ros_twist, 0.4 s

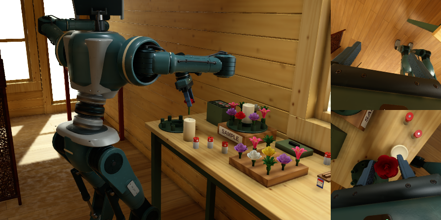R 406 -175 175, 13 -28 -95, -91 -42 0, 51. L 381 439 297, 0 0 -100, 0 -100 0, 110. Base. Camera -777 -1066 595, 71 63 -30, 67 -75 1

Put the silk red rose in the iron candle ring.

right_twist: {linear: {x: -0.005, y: 0.223, z: -0.072}, angular: {x: 0.00, y: 0.00, z: 0.00}}
right_gripper: {position: 0.049}
left_twist: {linear: {x: 0.000, y: 0.000, z: 0.000}, angular: {x: 0.00, y: 0.00, z: 0.00}}
left_gripper: {position: 0.110}
cmd_vel: {linear: {x: 0.000, y: 0.000}, angular: {z: 0.000}}
